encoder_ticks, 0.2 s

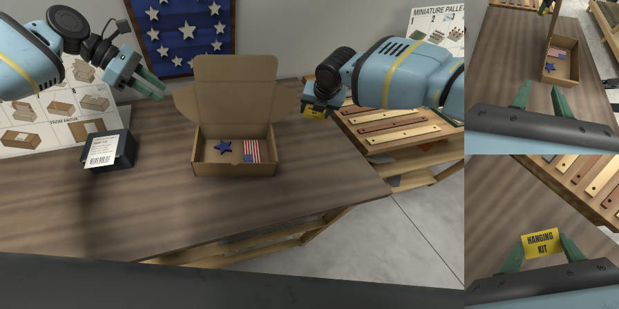R joints 122 23 -116 62 85 -61 63, 712 -237 84, 36 -14 -92, -32 -95 1, 68. L joints 110 45 -79 67 124 -76 -68, 626 237 199, 6 -70 -71, -100 -8 -1, 40. Torso joints 412. Base. Head 4 53. Camera 185 5 511, 61 4 -79, 7 -100 0
3432,2306,731,2751,3012,1358,2761,68,3300,2560,1154,2809,3462,1188,1274,40,412,0,0,2048,2095,2647

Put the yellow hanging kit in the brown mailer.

3492,2376,715,2938,2999,1330,2833,52,3298,2561,1153,2810,3462,1189,1274,40,413,0,0,2048,2096,2647
